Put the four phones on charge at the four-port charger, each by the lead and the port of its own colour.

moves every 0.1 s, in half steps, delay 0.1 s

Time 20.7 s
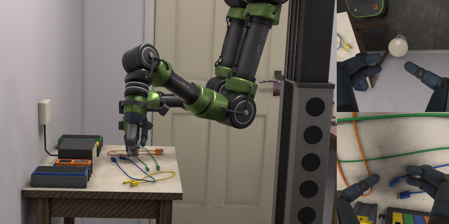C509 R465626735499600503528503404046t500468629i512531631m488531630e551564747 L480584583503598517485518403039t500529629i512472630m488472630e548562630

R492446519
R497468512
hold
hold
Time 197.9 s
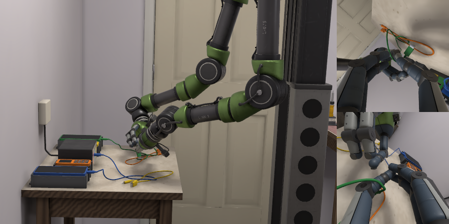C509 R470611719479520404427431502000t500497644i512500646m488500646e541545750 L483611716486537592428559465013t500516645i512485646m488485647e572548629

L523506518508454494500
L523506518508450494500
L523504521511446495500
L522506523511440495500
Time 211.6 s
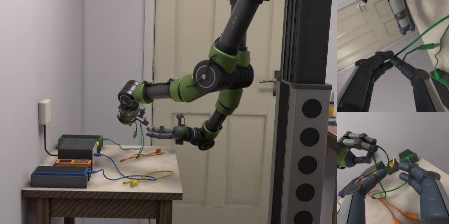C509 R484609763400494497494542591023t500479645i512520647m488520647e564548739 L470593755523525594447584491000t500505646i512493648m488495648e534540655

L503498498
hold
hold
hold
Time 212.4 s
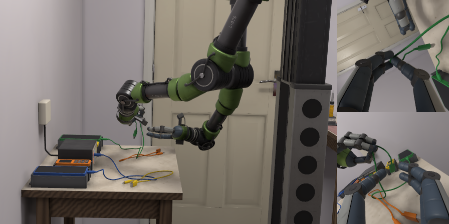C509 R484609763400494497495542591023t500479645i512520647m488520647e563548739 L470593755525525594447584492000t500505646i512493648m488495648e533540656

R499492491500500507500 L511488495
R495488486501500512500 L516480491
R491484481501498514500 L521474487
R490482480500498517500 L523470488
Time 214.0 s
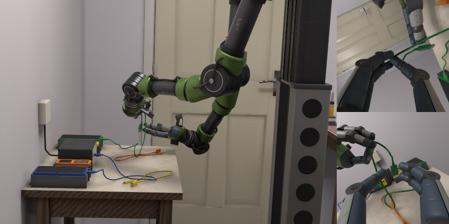C509 R481604758403478495487540591023t500480646i512520647m488520647e561548744 L476585753525525594447584492000t500505646i512493648m488495648e540543651

R485500503515502511500
R479498505517502513500
R480496503510500507500
R480494500
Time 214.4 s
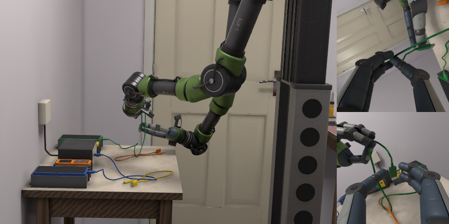C509 R479604759404474495486534593023t500480646i512520647m488520647e557548748 L476585753525525594447584492000t500505646i512493648m488495648e540543651

R483494497
R488494497
hold
hold
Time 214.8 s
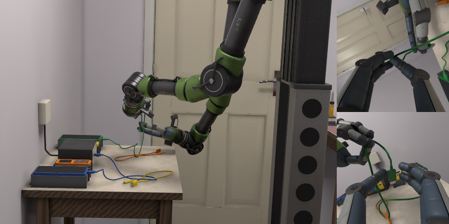C509 R476603759404473494485532594023t500480646i512520647m488520647e555548750 L476585753525525594447584492000t500505646i512493648m488495648e540543651

R502498499
Rt500505500i500495500m500495500
Rt500506500i500494500m500494500
Rt500506499i500494499m500494499
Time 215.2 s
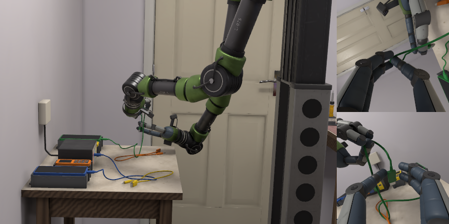C509 R475603759404473494485532594021t500481646i512519647m488519647e555548750 L476585753525525594447584492000t500505646i512493648m488495648e540543651

Rt500506499i500494499m500494499
Rt500504499i500497499m500497499
Rt500506497i500495498m500495498
Rt500501500i500499500m500499500
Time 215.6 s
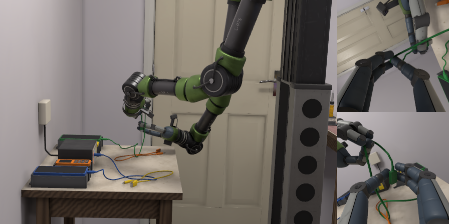C509 R475603759404473494485532594007t500488645i512512646m488512646e555548750 L476585753525525594447584492000t500505646i512493648m488495648e540543651

Rt500503499i500497499m500497499
Rt500506498i500495499m500495499
Rt500499501i500499501m500499501
Rt500499500i500500501m500500501
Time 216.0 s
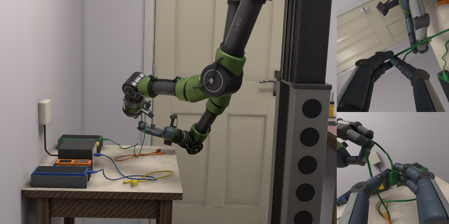C509 R475603759404473494485532594000t500492644i512509645m488509645e555548750 L476585753525525594447584492000t500505646i512493648m488495648e540543651

Rt500503499i500497499m500498499
Rt500507497i500494497m500495497
Rt500506498i500495498m500495498
Rt500502499i500498499m500498499
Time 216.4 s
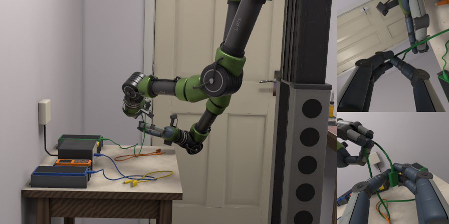C509 R475603759404473494485532594000t500495643i512506645m488506645e555548750 L476585753525525594447584492000t500505646i512493648m488495648e540543651

Rm500499500
Rt500499501i500500501m500500501
Rt500499501i500501501m500501501
Rt500498501
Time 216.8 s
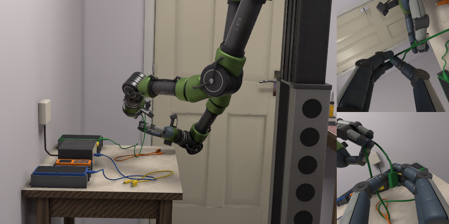C509 R475603759404473494485532594000t500495643i512506645m488506645e555548750 L476585753525525594447584492000t500505646i512493648m488495648e540543651

Rt500498501i500501500
Rt500497501i500502500m500502500
Rt500493501i500507501m500507501
Rt500488501i500511501m500512501
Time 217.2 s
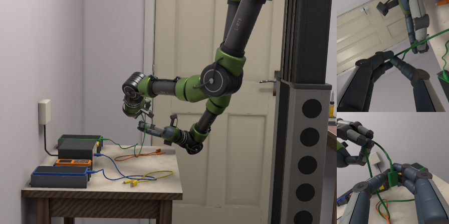C509 R475603759404473494485532594000t500493644i512507645m488507645e555548750 L476585753525525594447584492000t500505646i512493648m488495648e540543651

Rt500488501i500512501m500512501
hold
Ri500504500
hold
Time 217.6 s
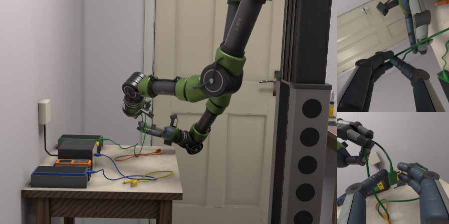C509 R475603759404473494485532594021t500480645i512518647m488519646e555548750 L476585753525525594447584492000t500505646i512493648m488495648e540543651

hold
R504498499
R509500499
R513502498
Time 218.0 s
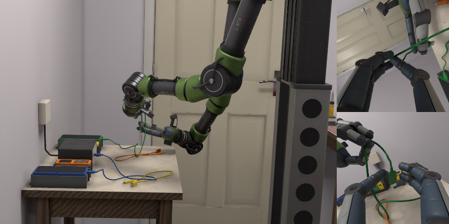C509 R475603759404473494485532594024t500479645i512519646m488520647e555548750 L476585753525525594447584492000t500505646i512493648m488495648e540543651

R520504497
R526504496500508500500
R533504491498518497500
R537504486496526495500
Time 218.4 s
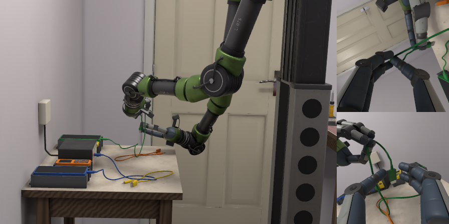C509 R478604759404473495486532594024t500479645i512520646m488520647e556548749 L476585753525525594447584492000t500505646i512493648m488495648e540543651

R540504481494532495500
R536504481495532496500
R528504484495528496500
R519502491498518497500
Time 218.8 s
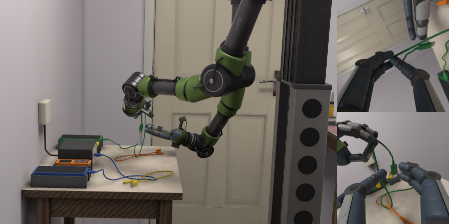C509 R484605757404476512503535594024t500479645i512520646m488520647e566548738 L476585753525525594447584492000t500505646i512493648m488495648e540543651

R511500495
hold
hold
hold
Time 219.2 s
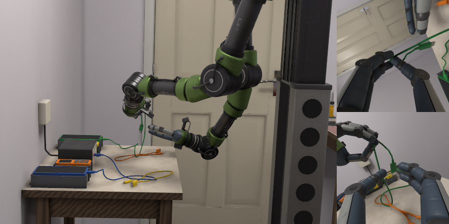C509 R486605756405478520511536593024t500479645i512520646m488520647e570547735 L476585753525525594447584492000t500505646i512493648m488495648e540543651

Rt500497501i500503501m500502501
Rt500484504i500516504m500515504
Rt500468504i500532504m500532504
Rt500458501i500546500m500546500
Rt500463497i500537497m500537497
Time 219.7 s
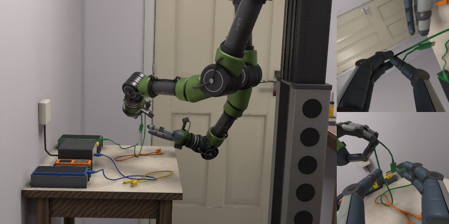C509 R486605756405478520511535593053t500464649i512534650m488534650e571547735 L476585753525525594447584492000t500505646i512493648m488495648e540543651

Rt500475495i500525495m500525495
hold
hold
hold
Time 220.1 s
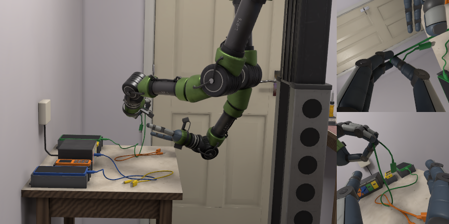C509 R486605756405478520511535593126t500427646i512572647m488572647e570547735 L476585753525525594447584492000t500505646i512493648m488495648e540543651

Rt500509500i500492500m500492500
Rt500513500i500488500m500488500
Rt500512500i500489500m500489500
Rt500511500i500489500m500490500
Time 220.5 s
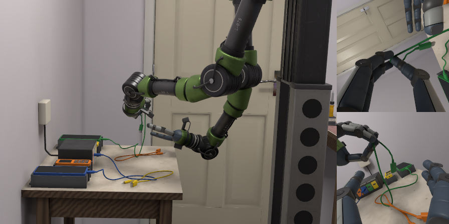C509 R486605756405478520511535593111t500435646i512564647m488564647e570547735 L476585753525525594447584492000t500505646i512493648m488495648e540543651

Rt500511500i500489500m500489500
Rt500510500i500489500m500489500
Rt500504500i500497500m500498500
Rt500518499i500487500m500487500
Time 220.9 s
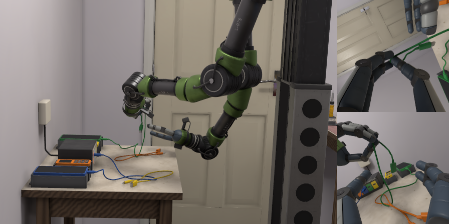C509 R486605756405478520511535593087t500448646i512552647m488552647e570547735 L476585753525525594447584492000t500505646i512493648m488495648e540543651

Rt500503500i500498500m500499500
Rt500517498i500486499m500486499
Rt500501496i500498499m500498499
Rt500510484i500490488m500490489
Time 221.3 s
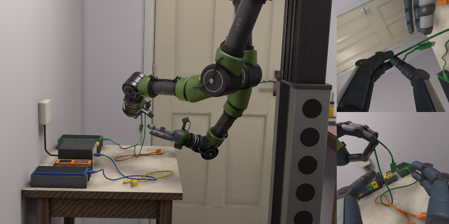C509 R486605756405478520511535593065t500460645i512542647m488543647e570547735 L476585753525525594447584492000t500505646i512493648m488495648e540543651

Rt500506485i500491484m500490484
Rt500509489i500491486m500490486
Rt500509496i500491493m500490493
Rt500503498i500498500m500498500
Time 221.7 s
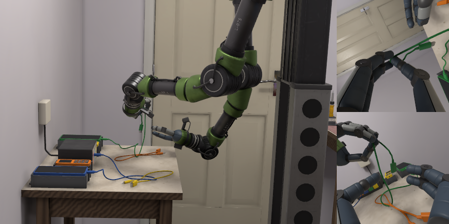C509 R486605756405478520511535593045t500469630i512531631m488531632e570547735 L476585753525525594447584492000t500505646i512493648m488495648e540543651

Rt500515493i500488496m500489496
Rt500501500i500498500m500498499
Rt500509497i500492497m500491497
Rt500496503i500501501m500500501
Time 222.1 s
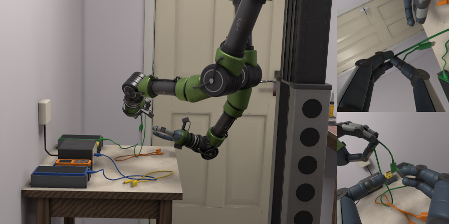C509 R486605756405478520511535593028t500478627i512523630m488524630e570547735 L476585753525525594447584492000t500505646i512493648m488495648e540543651

R500498500500498500500t500501502i500496501m500496501
R495498504500492500500t500502500i500497500m500498500
R488496507502484499500t500502501i500498500m500498500
R478494511503474498500t500505498i500496499m500496499
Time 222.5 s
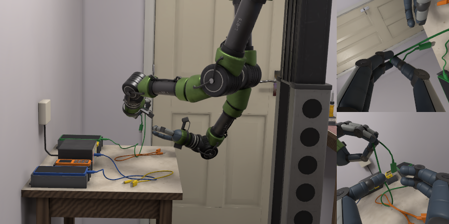C509 R485605756404478517508535593023t500480628i512520630m488520630e570547735 L476585753525525594447584492000t500505646i512493648m488495648e540543651

R475494513503468498500t500510495i500492497m500491497
R472494516503466498500t500499501i500500501m500500501
R472494513503470498500
R471492508503478498500
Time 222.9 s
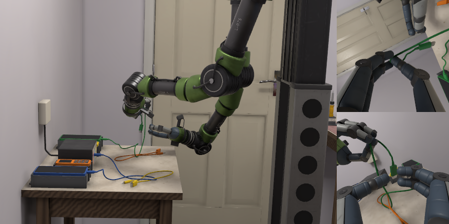C509 R481604758402479499492534594015t500484627i512516629m488516629e564548741 L476585753525525594447584492000t500505646i512493648m488495648e540543651

R472492503502486499500
R473492497
R478492497
R482494496
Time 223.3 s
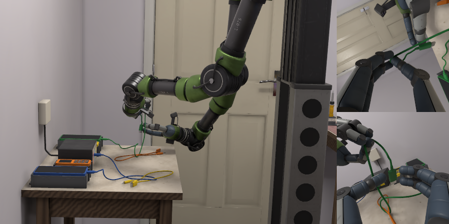C509 R476603759403480491485533593022t500480629i512519631m488519631e559548745 L476585753525525594447584492000t500505646i512493648m488495648e540543651

R488496497
hold
hold
hold
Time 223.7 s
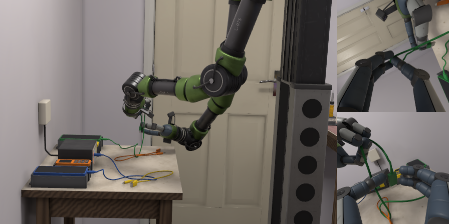C509 R473603758402480491485533593022t500480629i512519631m488519631e559548746 L476585753525525594447584492000t500505646i512493648m488495648e540543651

Rt500504500i500496500m500496500
Ri500495500m500495500
Rt500505500i500495500m500495500
Rt500505500i500495500m500495500
Rt500505500i500495500m500495500
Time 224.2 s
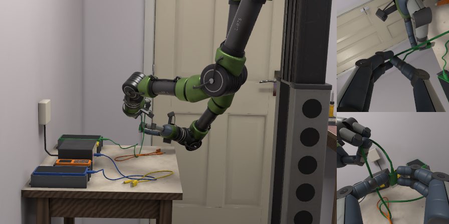C509 R473603758402480491485533593013t500485629i512515631m488515631e559548746 L476585753525525594447584492000t500505646i512493648m488495648e540543651

Rt500501500i500499500m500499500
Rt500503499i500498499m500497498
Rt500505497i500497498m500495497
hold
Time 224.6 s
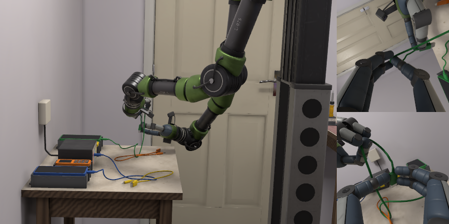C509 R473603758402480491485533593009t500487629i512511630m488514632e559548746 L476585753525525594447584492000t500505646i512493648m488495648e540543651

Rt500504498i500498499
hold
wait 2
Rt500506497i500496498m500492496
Rt500511493i500492496m500488494
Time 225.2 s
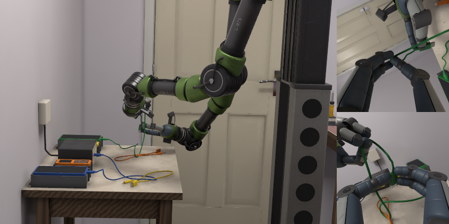C509 R473603758402480491485533593007t500488628i512510630m488514632e559548746 L476585753525525594447584492000t500505646i512493648m488495648e540543651

Rt500513492i500490495m500487493
hold
Rt500508496i500491495
Rt500507497i500491495m500488492
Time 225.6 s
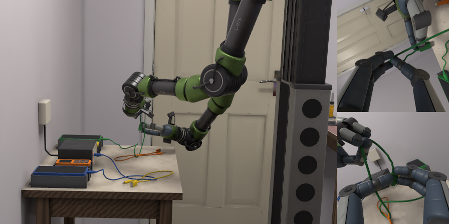C509 R473603758402480491485533593003t500492625i512511630m488514633e559548746 L476585753525525594447584492000t500505646i512493648m488495648e540543651

Rt500506497i500492495
Rt500505498i500493496m500489493
Rt500504498i500494496m500490493
hold
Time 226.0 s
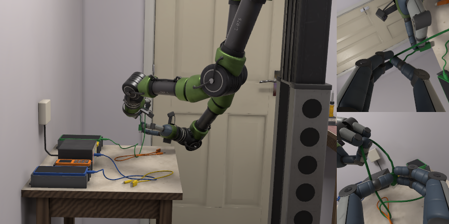C509 R473603758402480491485533593003t500492626i512510630m488514633e559548746 L476585753525525594447584492000t500505646i512493648m488495648e540543651

Rt500504499i500494497 Lt500496498i500504498m500505498
Rm500491494 Lt500501499i500500498m500500498
Lt500507500i500495499m500494499
Ri500495497 Lt500509500i500494499m500492499
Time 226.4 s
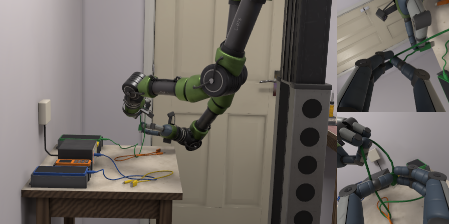C509 R473603758402480491485533593003t500492626i512510630m488514633e559548746 L476585753525525594447584492000t500505646i512493647m488495648e540543651

Lt500510500i500493500m500492499
Rt500503499 Lt500506500i500496500m500495500
Rm500492494 Lt500502500i500499500m500498500
Ri500496497
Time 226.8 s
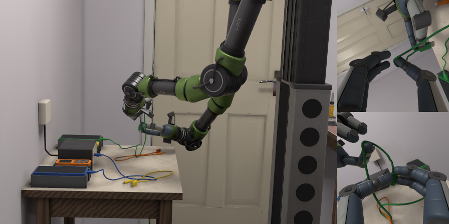C509 R473603758402480491485533593003t500492626i512510631m488514633e559548746 L476585753525525594447584492010t500514645i512487646m488487646e540543651

L501498494
L500498490
L498496484t500503500i500497500m500497500
L495496476
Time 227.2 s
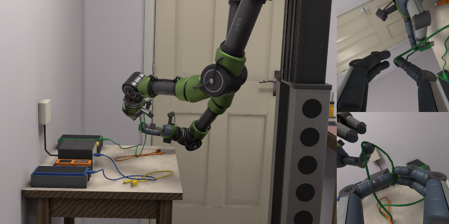C509 R473603758402480491485533593003t500492626i512510630m488514633e559548746 L476585752525525594447584492011t500515646i512487646m488487646e540543651

L492492469
L488490457
R500498497506496501500 L491492450497496500500
R499498491516490501500t500504498i500496499 L498500450492488496500
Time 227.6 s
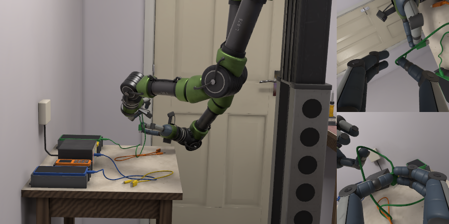C509 R473603758403480491485533593003t500492626i512510630m488514633e559548746 L474584748525525594447584492017t500518646i512484646m488484646e541544649

R493498483528482502500i500497499m500491494 L505508442486478491500
R486502473542474504500t500503499m500490494 L513518426478464487500
R481508467553468508500 L517524411471456484500
R478512464557464510500t500502500i500499500 L518528403467450482500
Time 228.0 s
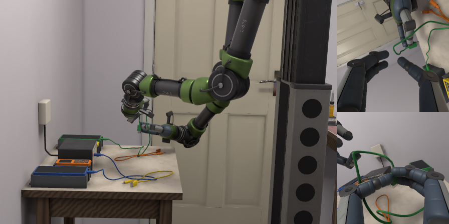C509 R472603756404481480476520595001t500492626i512506628m488514633e558548747 L474585738515531594452585480017t500518646i512484646m488484646e547546644

R479514461559462514500m500491495 L514528401466448480500
R477514462558460515500i500500501 L514530401466448480500
R477514462556458519500t500502500 L512530402466448480500
R478512464554458520500t500501500m500492495 L514530403466450480500
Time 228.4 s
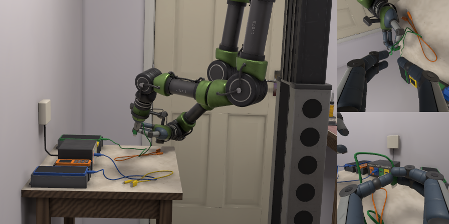C509 R469606749412485454456485589001t500492626i512506628m488514633e553547751 L476591721492549587472583451017t500518646i512484646m488484646e559548636

R478514464554458523500t500501501i500501501 L514528403466450480500
R478512464552458524500t500500501m500493496 L514528403466448480500
R478512464552458527500i500502501 L515530402466448480500
R478512464550456528500 L514530403466448480500
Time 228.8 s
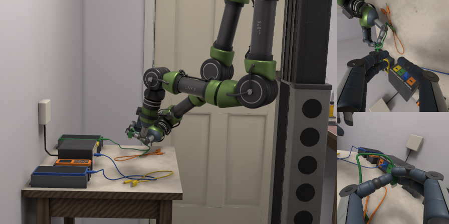C509 R465608742428493431441453566002t500491628i512506629m488514633e546546755 L478596704475566570500573431017t500518646i512484646m488484646e566548632

R478512464548456529500t500500501m500494497 L514530403466450480500
R478512464547454527500i500501501 L512530405466450480500
R478510464546454529500i500501501 L512530405466450480500
R478510464544452530500m500495497 L512530405466448480500
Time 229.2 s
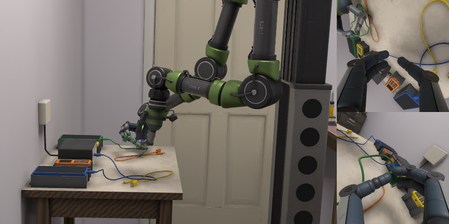C509 R461611735449505414438429532004t500490629i512508630m488514633e540545755 L479602687466582546530556423017t500518646i512484646m488484646e568548631

R478510464542452531500 L512530407466448480500
R478510464542452531500 L512532407466448480500
R478510464541452532500t500501500 L510538416471456484500
R477510462541450532500i500501500 L510542429479470488500
